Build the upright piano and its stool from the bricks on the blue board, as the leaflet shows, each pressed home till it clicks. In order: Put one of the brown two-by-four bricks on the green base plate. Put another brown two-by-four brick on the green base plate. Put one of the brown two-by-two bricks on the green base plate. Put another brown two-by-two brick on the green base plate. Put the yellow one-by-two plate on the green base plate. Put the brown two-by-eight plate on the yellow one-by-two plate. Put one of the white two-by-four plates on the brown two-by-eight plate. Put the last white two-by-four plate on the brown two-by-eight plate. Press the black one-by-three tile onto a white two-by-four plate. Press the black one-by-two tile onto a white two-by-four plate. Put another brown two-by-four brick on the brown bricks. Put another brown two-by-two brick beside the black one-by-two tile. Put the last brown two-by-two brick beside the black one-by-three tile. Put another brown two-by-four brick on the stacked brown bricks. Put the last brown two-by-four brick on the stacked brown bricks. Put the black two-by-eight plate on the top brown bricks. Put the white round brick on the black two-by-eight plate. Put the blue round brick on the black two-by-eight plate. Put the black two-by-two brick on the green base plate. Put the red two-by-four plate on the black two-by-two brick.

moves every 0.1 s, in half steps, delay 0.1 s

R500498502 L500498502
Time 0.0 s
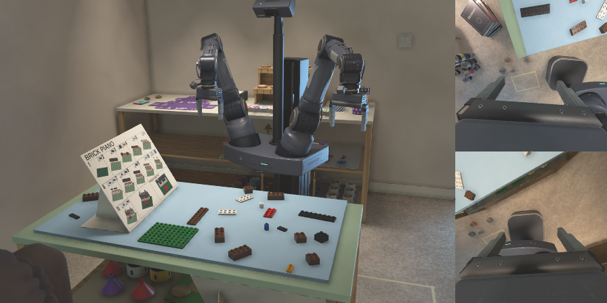C518 R481618722500600500424500564110e484545799 L609611638500600500424500564110e609546716

R500500502
L501500502
Re500490498 Le500488500
Re499482498 Le500480500
R501500502e497478495 Le500476498
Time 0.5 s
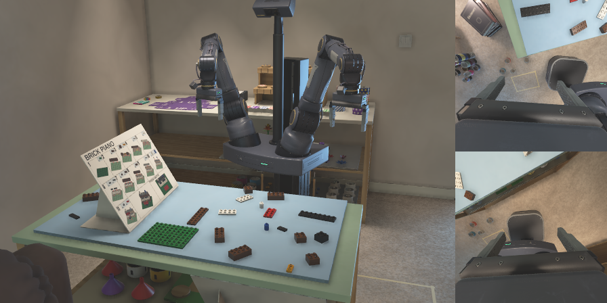C518 R481618722500600500424500564110e484545799 L609612638500600500424500564110e609545716

Re497476495 Le501476496
Re499472494 Le501472496
Re498468491 Le499468496
Re496464491 Le499464494
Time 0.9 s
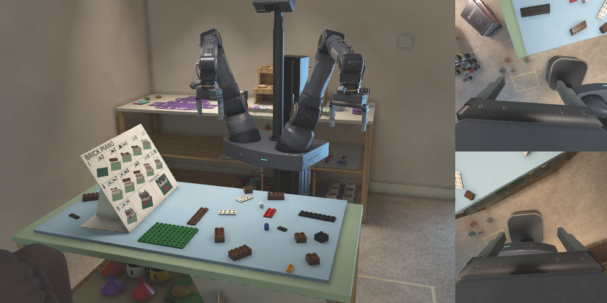C518 R481618722500600500424500564110e484539797 L609612638500600500424500564110e609540715

Re495462488 Le500462492
Re495462486 Le500462490
Re496460484 L500500502e500462490
Re496460484 Le501462488
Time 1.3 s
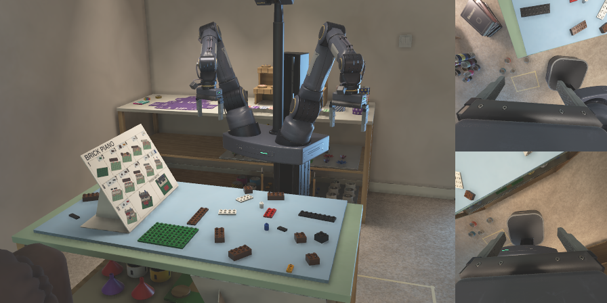C518 R481618722500600500423500564110e483531795 L609612638500600500424500564110e609532713

Re496460483 Le501462488
Re494462482 Le501462488
Re494462482 Le499462485
Re495464480 Le499464485
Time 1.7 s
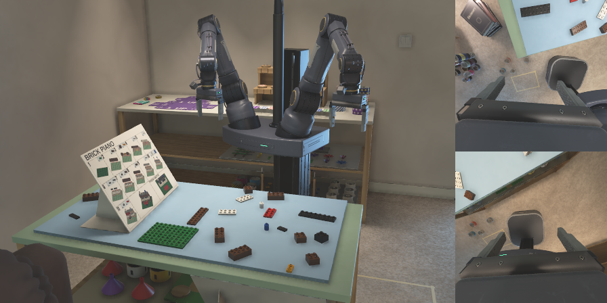C518 R481618722500600500424500564110e482523791 L609612638500600500423500564110e609524711

Re495464480 Le501466486
Re493466478 Le502466484
Re493466478 Le502466484
Re493468478 L499496504e500468484
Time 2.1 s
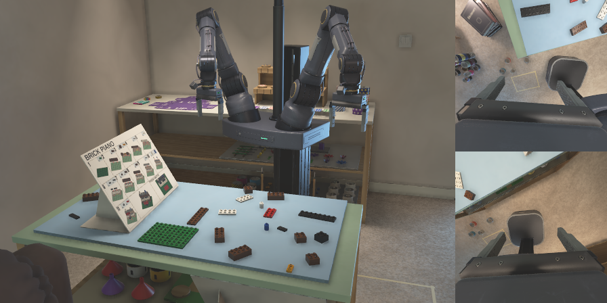C518 R481618722500600500423500564110e481515786 L609612638500600500423500564110e610516707

Re496476483 Le501476488
Re497482487 Le500482490
Re498486491 Le500486492
R500496502 L501496502
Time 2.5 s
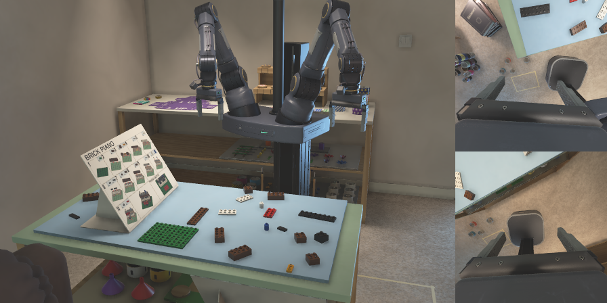C518 R481618722500600500424500564110e479510782 L609612638500600500423500564110e610510704

hold
hold
hold
hold
R478510505500494500460
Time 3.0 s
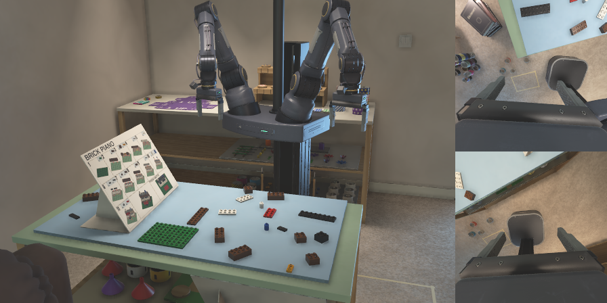C518 R481618722500600500424500564110e479509782 L609612638500600500424500564110e610510704

R451524506500486500460
R420540505500476500460
R398550506498470500500
R387554505498468500500
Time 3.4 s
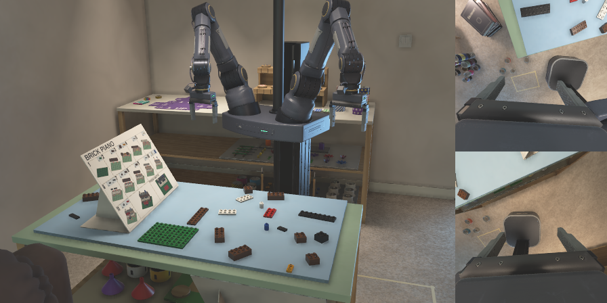C518 R472623722500600501417500556109e475511779 L609611638500600500424500564110e610510704

R388552501500468502460
R386552494500466502460
R387550489500466502461
R388548485500466502500
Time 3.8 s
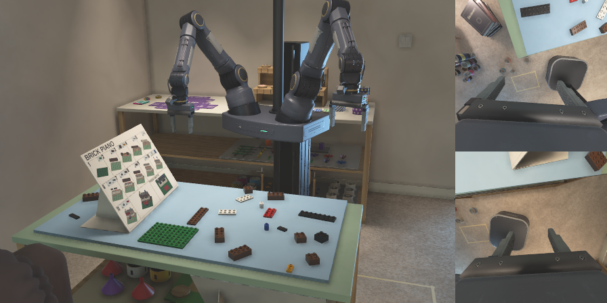C518 R450634722500600500407500537070e462520774 L609611638500600500424500564110e610510704

R388546478500466502500
R387544472498468500500
R388544468498468500500
R389544466500466502500
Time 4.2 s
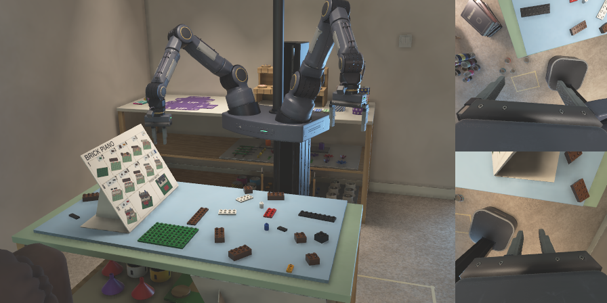C518 R422646717501600500400501510031e448535770 L609611638500600500424500564110e610510704

R389544464500466502500
R396546464498468501500
R401552465498468501500
R420556472500472502500
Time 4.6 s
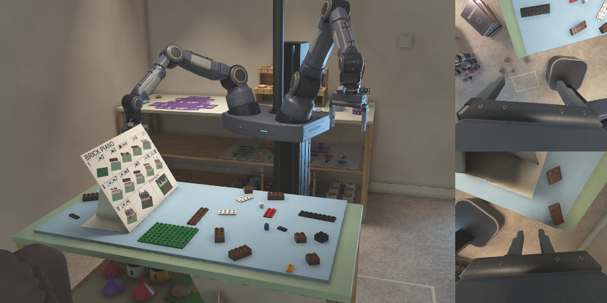C518 R398656709501600500401501485031e438557763 L609611638500600500424500564110e610510704

R441558479500476502500
R466550487500486502500
R487538495
R499520498
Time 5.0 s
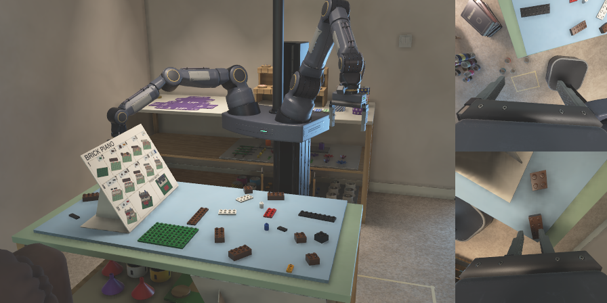C518 R385667705501600500405501469031e437581756 L609611638500600500424500564110e610510704

hold
hold
hold
hold
hold
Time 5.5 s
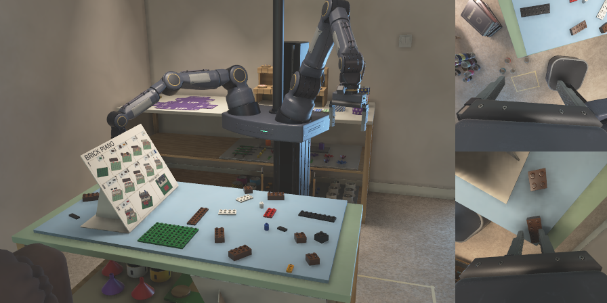C518 R384671705500600500405500469031e437584755 L609611638500600500424500564110e610510704

R504496501
hold
hold
hold
R501498502500498500500
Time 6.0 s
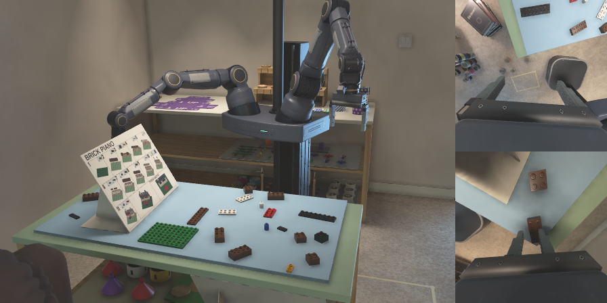C518 R384671704500600500405500469031e437583755 L609611638500600500424500564110e610510704

hold
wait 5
R501498504
hold
hold
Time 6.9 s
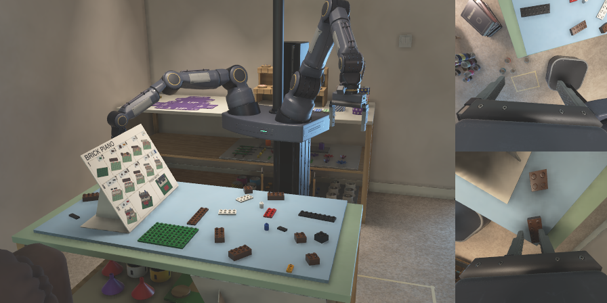C518 R384671705500600500405500468031e437583755 L609611638500600500424500564110e610510704

hold
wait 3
R489506501498490500500
R481512503498482500500
R484510504
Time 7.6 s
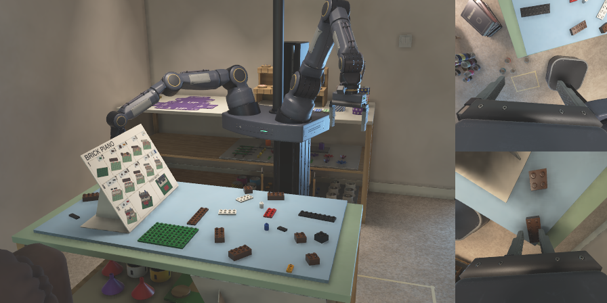C518 R383671705500600500406500465031e437584755 L609611638500600500424500564110e610510704

R495502503500496500500
hold
hold
hold
hold
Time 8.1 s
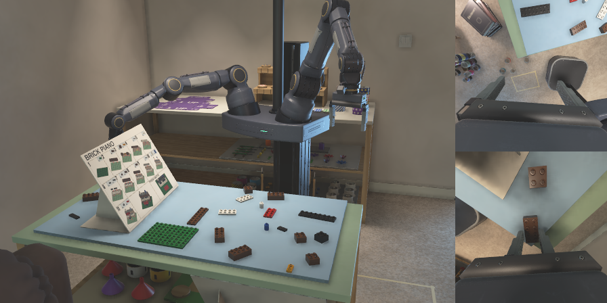C518 R381673705501600500408500460031e438589754 L609611638500600500424500564110e610510704

R501498502500500502500
hold
hold
hold
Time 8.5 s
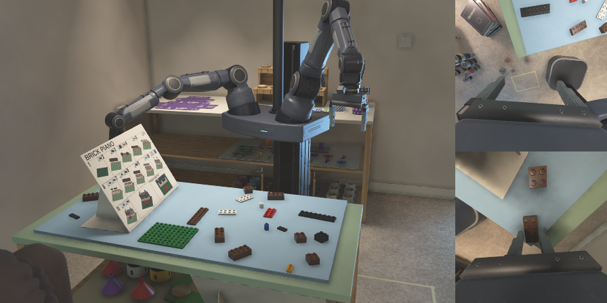C518 R381673705500600500408500460031e437588754 L609611638500600500424500564110e610510704

R501504502
R501510502
R502510500
R502508500
hold
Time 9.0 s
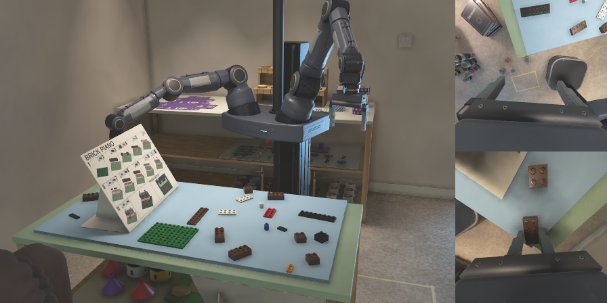C518 R381675705500600500408500460031e438590754 L609611638500600500424500564110e610510704

R501502502
R501500502500500500483
hold
hold
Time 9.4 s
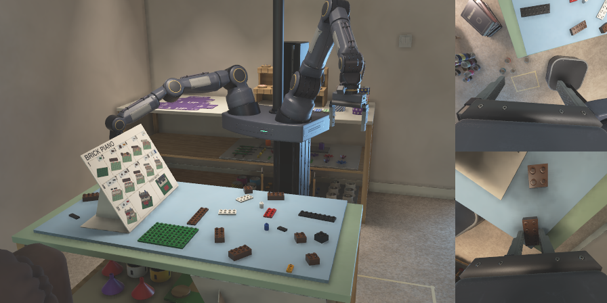C518 R381675705500600500408500460031e438591753 L609611638500600500424500564110e610510704

hold
hold
hold
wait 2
R504476507500502500500 L483498520
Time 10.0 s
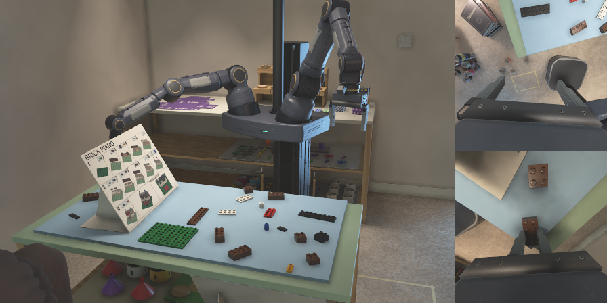C518 R381675705500600500408500460025e438591753 L609611638500600500424500564110e610510704

R509454515500504500500 L461496540
R519446531500508500500 L450492552
R532454545500510500500 L447492557
R540452553500512500500 L441492562
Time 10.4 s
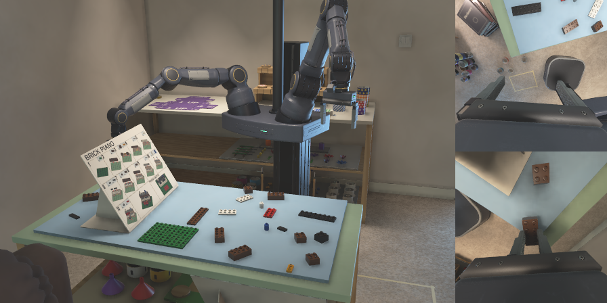C518 R384667709500600500407500464025e435578758 L600611646500600500423500564110e609508709

R554456567500514498500 L431492571
R564462584500516498500e505400571 L418490583
R571466596500518498500 L411490591
R573470596500518498500 L414490590
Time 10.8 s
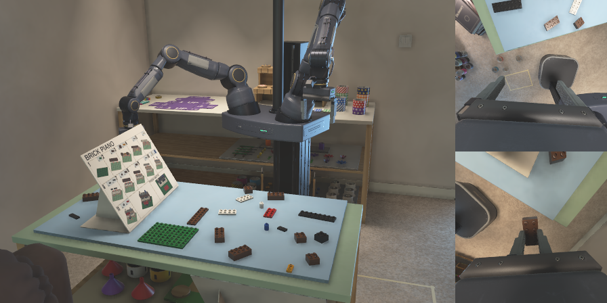C518 R396658725499600500403499475025e435555772 L584609662500600500424501564110e610505720

R575474597500518498500 L423492580
R575474597500518498500 L435492564
R575474597500518498500 L451496548
R573472596500518498500 L467496535
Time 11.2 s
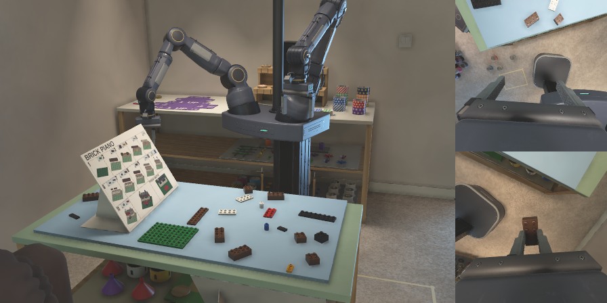C518 R411652746499600499401499489025e442537786 L568607678501600499424501564110e612505726

R572474594502518499500 L485498519
R570474591502518499500
R563478579500516500500
R552480566500512500500
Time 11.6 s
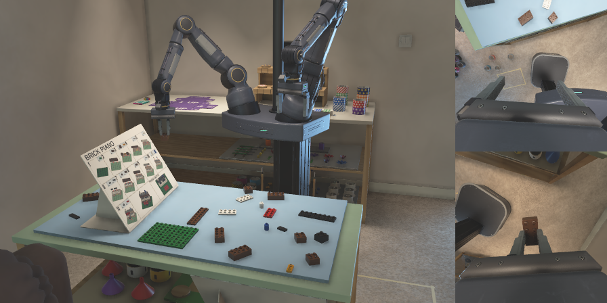C518 R424647763500600500400500501025e452523797 L565607682500600500423500564110e613505726

R537486548500508498500
R526490535500506498500
R514494520
hold
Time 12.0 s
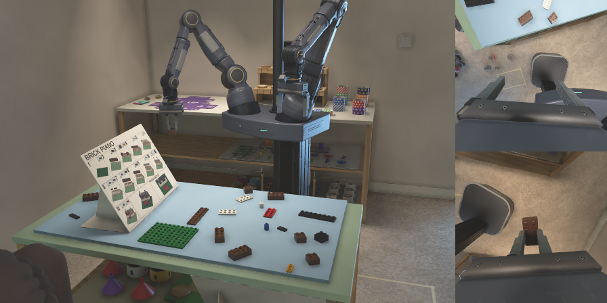C518 R433644775500600500400500508025e460518804 L565607681500600500423500564110e613505726

hold
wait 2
L502498500
R502500499
L501498502
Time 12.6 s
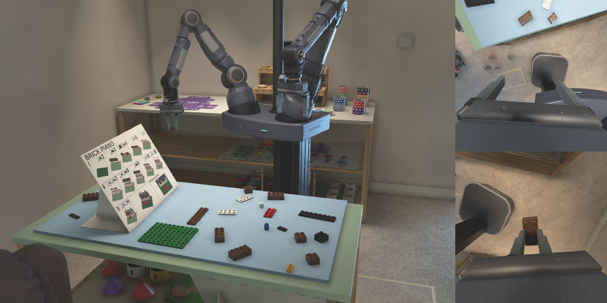C518 R433644775500600500400500508025e460517804 L565607681500600500424500564110e613505726

hold
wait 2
R500498500500502500500
hold
hold
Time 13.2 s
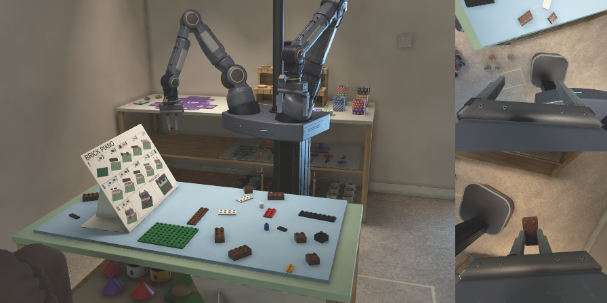C518 R433644775500600500400500509025e460517804 L565607682500600500424500564110e613505726

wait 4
B500500501
B501499506
B502498512
B503498519
B504497526
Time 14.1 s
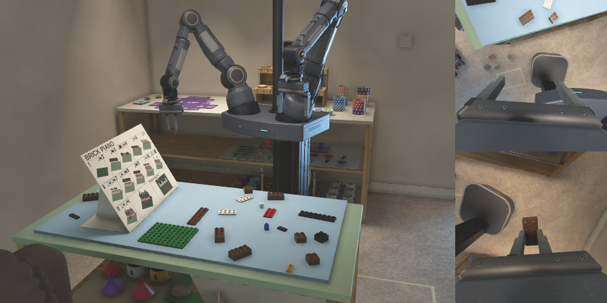C518 R433644773500600500400500507025e459517802 L566607682500600500422500563110e613505727

B505496531
B506495538
R501500502 B506495543
B507494549
